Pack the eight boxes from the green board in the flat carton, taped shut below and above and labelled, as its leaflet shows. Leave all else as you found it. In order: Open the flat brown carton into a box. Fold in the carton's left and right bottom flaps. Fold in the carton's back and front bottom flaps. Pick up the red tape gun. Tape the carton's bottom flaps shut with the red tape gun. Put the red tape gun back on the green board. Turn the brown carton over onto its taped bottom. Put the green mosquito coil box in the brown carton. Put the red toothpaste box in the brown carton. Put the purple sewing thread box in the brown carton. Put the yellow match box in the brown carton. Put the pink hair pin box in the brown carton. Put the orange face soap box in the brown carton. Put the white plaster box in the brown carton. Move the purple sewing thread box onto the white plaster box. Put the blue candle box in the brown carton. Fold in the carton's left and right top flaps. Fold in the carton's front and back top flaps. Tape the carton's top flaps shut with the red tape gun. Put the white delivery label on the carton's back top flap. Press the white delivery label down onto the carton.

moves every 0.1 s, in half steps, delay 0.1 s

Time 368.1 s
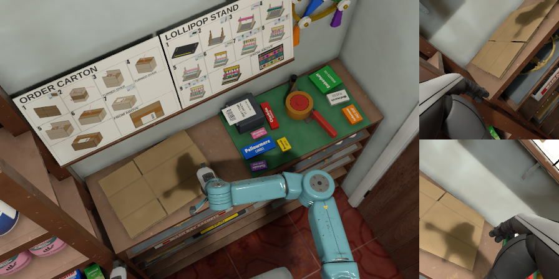C565 R480858373500600500468500595096t515488623i521606624m504606625e561819357 L411891303500600500532500405096t515512623i521394624m504394625e411866211

hold
R500502500 L500502500
Re501496498 Le505494498
R500502500e502490494 Le508486495
Re503486492 Le512480491
Re503486492 Le516476491
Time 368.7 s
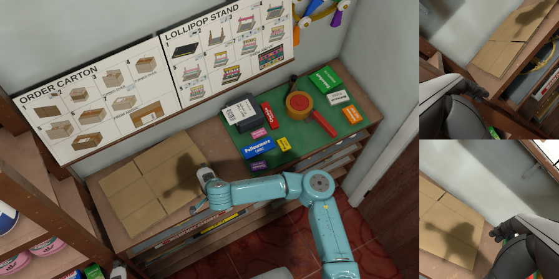C565 R480858374500600500468500595096t515488623i521606624m504606625e561818356 L411891303500600500532500405096t515512623i521394624m504394625e412865211

Re503482491 Le516474491
Re502480490 Le518472492
Re502480490 Le516472491
R500500500e502480490 Le515472493
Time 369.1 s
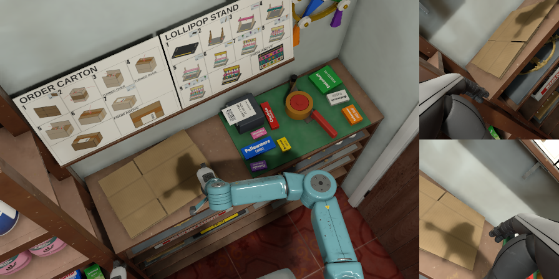C565 R480859374500600500468500595096t515488623i521606624m504606625e561814355 L411891303500600500532500405096t515512623i521394624m504394625e415860209

Re501484492 Le513476494
Re500486494 L500498500e510482497
R500500500 Le505488498
R500498500
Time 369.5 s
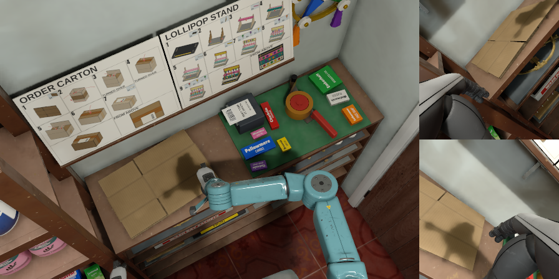C565 R480859373500600500468500595096t515488623i521606624m504606625e561811353 L411891303500600500532500405096t515512623i521394624m504394625e418854208

hold
hold
hold
B501499501
B506493503
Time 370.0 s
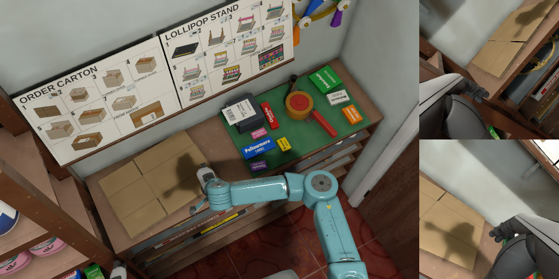C565 R480858373500600500468500595096t515488623i521606624m504606625e561810353 L411891303500600500532500405096t515512623i521394624m504394625e418854208

B514485506
B523477510
B530469513
B536463516
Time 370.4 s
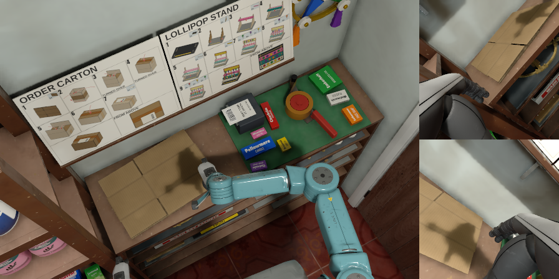C565 R481858380500600500467500594096t515488623i521606624m504606625e563810361 L414891308500600500533500406096t515512623i521394624m504394625e423854213

B540459518
B543456519
B544455519
B543456519
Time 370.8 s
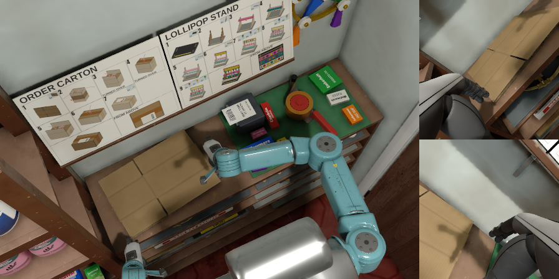C565 R486858400500600500462500592096t515488623i521606624m504606625e569810386 L422891325500600500539500408096t515512623i521394624m504394625e436854231

B540459518
B536464517
B531469514
B524475511
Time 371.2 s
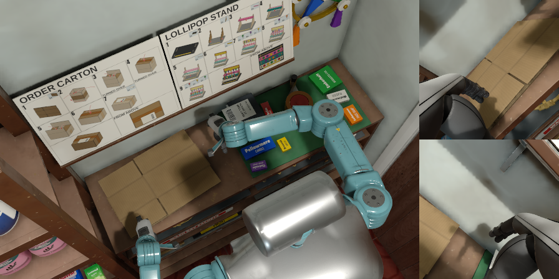C565 R489858422500600500456500590096t515488623i521606624m504606625e572810412 L430891343500600500544500410096t515512623i521394624m504394625e449854250

B516483507
B508492503
hold
hold
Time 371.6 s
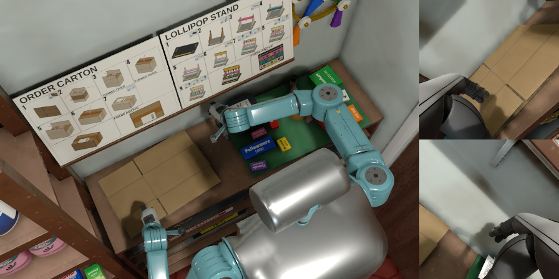C565 R490859432500600500454500589096t515488623i521606624m504606625e574810423 L433891351500600500546500411096t515512623i521394624m504394625e454854258

hold
hold
hold
hold
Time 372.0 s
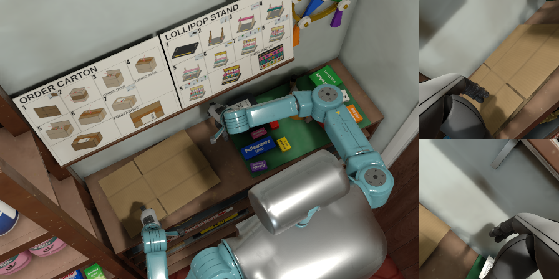C565 R490858431500600500454500589096t515488623i521606624m504606625e574810423 L433891351500600500546500411096t515512623i521394624m504394625e454854258

hold
E507492
E523474
E538457
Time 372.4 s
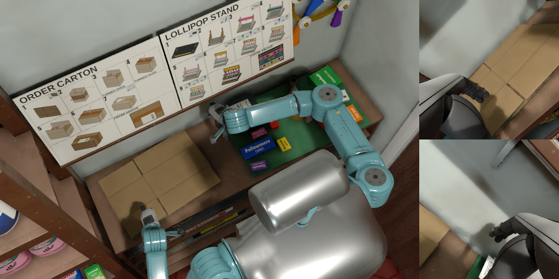C565 R490858431500600500454500589096t515488623i521606624m504606625e574810423 L433891351500600500546500411096t515512623i521394624m504394625e454854258

E539456
hold
hold
hold
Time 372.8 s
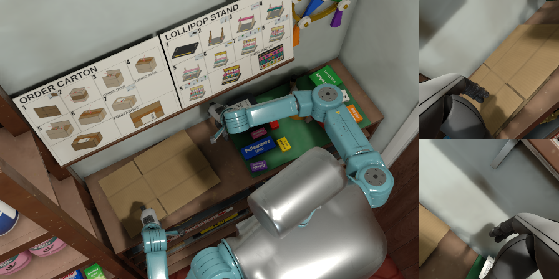C565 R490858431500600500454500589096t515488623i521606624m504606625e574810423 L433891351500600500546500411096t515512623i521394624m504394625e454854258

hold
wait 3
E498505
E489526
E476557
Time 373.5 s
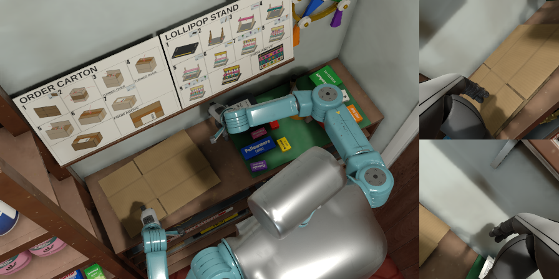C565 R490858431500600500454500589096t515488623i521606624m504606625e574810423 L433891351500600500546500411096t515512623i521394624m504394625e454854258

E465583
E462592
E467579
E480550
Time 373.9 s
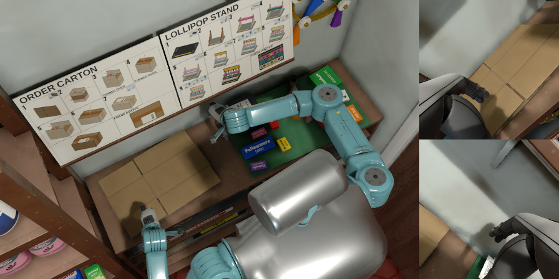C565 R490858431500600500454500589096t515488623i521606624m504606625e574810423 L433891351500600500546500411096t515512623i521394624m504394625e454854258

hold
hold
hold
hold
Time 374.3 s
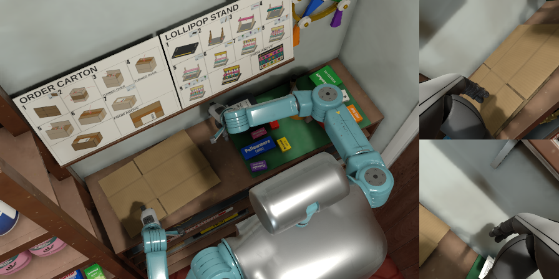C565 R490858431500600500454500589096t515488623i521606624m504606625e574810423 L433891351500600500546500411096t515512623i521394624m504394625e454854258

hold
hold
R487524495501486503500t500503501i500497501m500497500 L480506508498498504500t500497501i500503501m500503500
R474548489503470504500t500508501i500492501m500491500 L461510516495496509500t500492501i500508501m500509500
R469564486504454506500t500512501i500489501m500488500 L443516525494494517500t500488501i500511501m500512500
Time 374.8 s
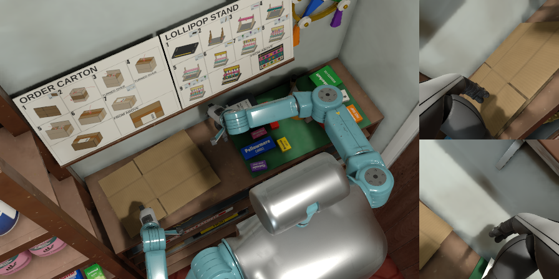C565 R488862430499600500448499586096t515489623i521604625m504605625e574811423 L430892352498600499547500412096t515511624i521396625m504395625e453854259

R466568487504442509500t500512500i500488500m500488500 L431520530491494522500t500488500i500512500m500512500
R466570487503438511500t500504500i500499500m500499500e515530497 L423522533488492528500t500496500i500502500m500501500
R466570487501436512500t500517501i500489501m500494500e509524496 L419524535485490530500t500482501i500511501m500506500
R466570487499436511500t500503500i500497500m500496500e497520492 L417526536485490530500t500497500i500503500m500504500
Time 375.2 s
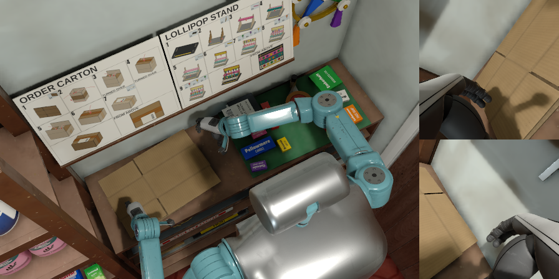C565 R480876427493600501418493557078t515501624i521594626m504594625e576818422 L414896358482598491551501414077t515499624i521407626m504406625e449856268

R468566488496438512500t500513500i500492500m500495500 L419524535487490529500t500487500i500508500m500505500
R471556490497448510500t500495499i500503499 L435518530490492524500t500505499i500497499
R474546494498458508500i500502500 L451514522491494518500i500498500
R478540495498464508500 L460514518493496514500
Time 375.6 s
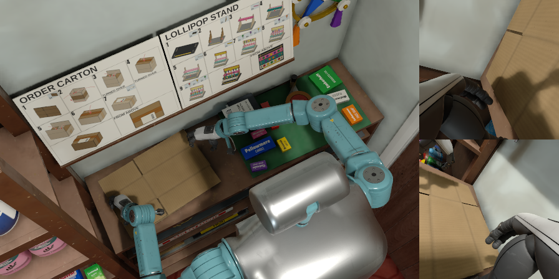C565 R474889425487599495403488520064t515509625i521588626m504589625e573821420 L398900364465591480557503418064t515490625i521413626m504411625e446859282

R477542497498466508500 L460514518494496512500i500499500
R473548495499466506500 L460512518495496511500
R478542491500474504500 L466508514496498507500
R488522492501486503500 L484506505
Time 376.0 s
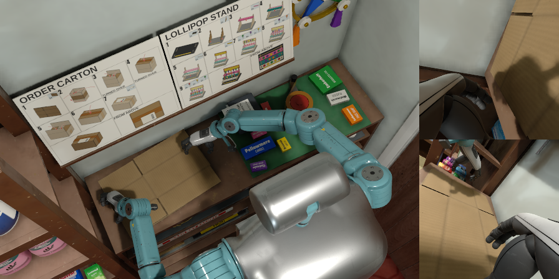C565 R468899423484598490401484496070t515504624i521589626m504589625e565830413 L389903367458587474559504419069t515495624i521411626m504411625e445860290

hold
hold
hold
R500512500 L500510500
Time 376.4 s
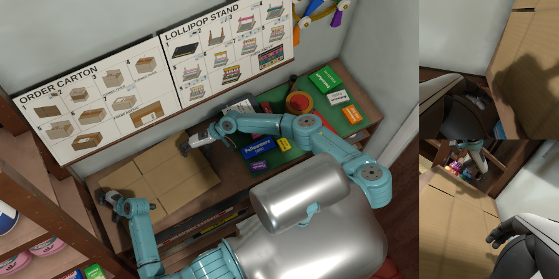C565 R468900423484598490402483492070t515504624i521589626m504589625e562833410 L388903368457587474559504419069t515495624i521411626m504411625e445859291

R500524500 L500520500
R501530498 L500526500
R502530501 L500526500
R502530501 L502526501
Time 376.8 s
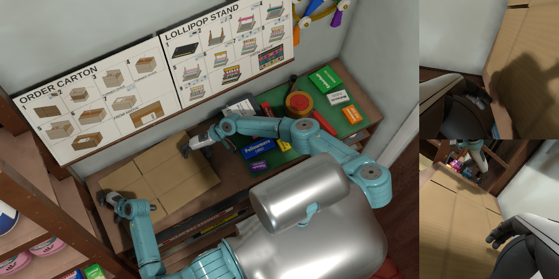C565 R468905423484598490402483492070t515504624i521589626m504589625e560835408 L388907368457587474559504419069t515495624i521411626m504411625e445860292

R500526500 L502522501
R500518500 L500514500
hold
hold
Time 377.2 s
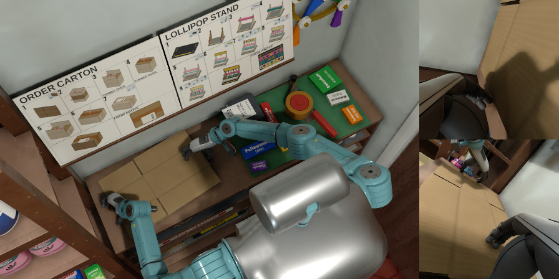C565 R468909423484598490402483492070t515504624i521589626m504589625e557838404 L388911368457587474559504419070t515495624i521411626m504411625e447861293

R491500495 L504504502
R483498489 L505504503
R480498487 L505504503
R488498492 L507504504502500496500
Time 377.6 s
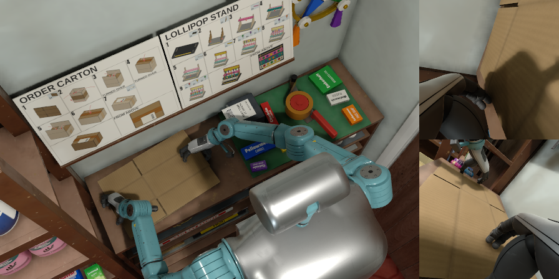C565 R466909421484598490402483492071t515503624i521589626m504589625e556837403 L389911368457587474559504419070t514495624i521410626m504411625e447861293

R513492502500494500500 L521500511513500480500t503501501
R540484514502488501500t501504501 L541498521524502461500
R560476519504484502500t502506501e573492551 L557498529531504453500i502501500
R570474522504482502500t502507501e577490551 L564500533532504451500i502500500
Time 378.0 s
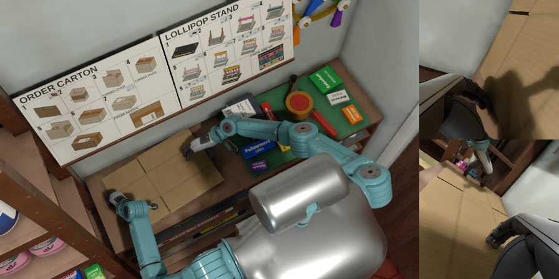C565 R471907423485598491402483487075t514500624i521589626m504589625e559837405 L394911371474595484559503420071t513497625i520410625m504411625e447861292

R569474519501482503500t502508501e571490541 L564498533533504449500t502494500i501503500m500502500
R561474517501484503500t502509501 L559498530533504447500t502487500i501507501m500504500
R546472510502488501500t503510501 L546496524533504447500t502481499i501512500m500506499
R529472501500492500500t503511501 L530496515530504450500t502487499i501510500
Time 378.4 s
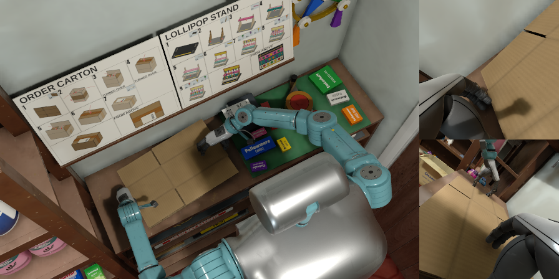C565 R485902428485598491405483475075t514499624i521589626m504589625e574835414 L407911378509599507558500419063t514490625i519412626m504413625e447861289

R506472492499492502500t503512501 L517498511520504465500t502496500i502505500m500501500
R490470484501490503500t502514501 L510498507511504483500t501500500i502506500m500501501
R485468481501490503500 L508498506506504492500m500504501
R481466479501490503500t503518501 Lt501508500i503498500m500496500
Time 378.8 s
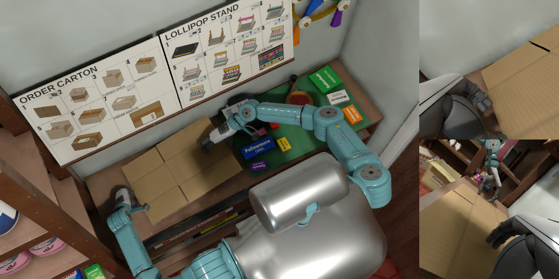C565 R487896427485599492407483469078t515496624i521589626m504589625e579832417 L410910380528594518557499418051t514483624i518417626m504417625e445860288

R481466479501490503500t503520501 L509500505503506495500t501501500i503504500m500504500
R480466478500490504500t503522500 L508500506504506493500t501509500i504496500m500494500
R484478483498494504500t502524500 Lt502509500
Rt502525500 Li504497500
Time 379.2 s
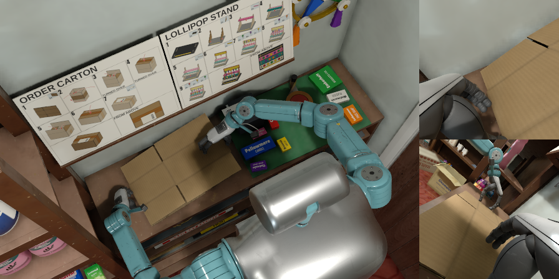C565 R485890425485599492409483463077t516497624i521589626m504589625e579829418 L409910380531593519556498417056t513486624i517414625m504417625e444859289

Rt502524499 Li504499500m500496500
Li503499500
Rt501519499 Lt502504500
hold
